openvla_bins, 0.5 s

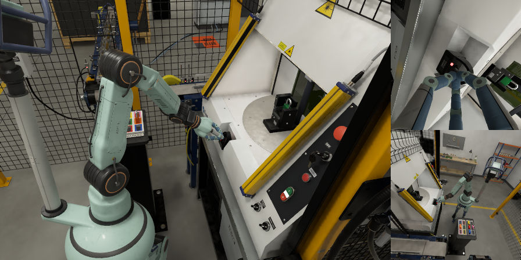R 115 30 1221, 73 41 54, 65 -66 -38, 0, tips 0 -7 147, 6 4 148, -7 4 147. Base. Camera 929, 2 -77 -64

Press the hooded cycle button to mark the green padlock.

142 137 139 128 128 128 3 128 137 122 116 122 119 139 122 120 128 128 128
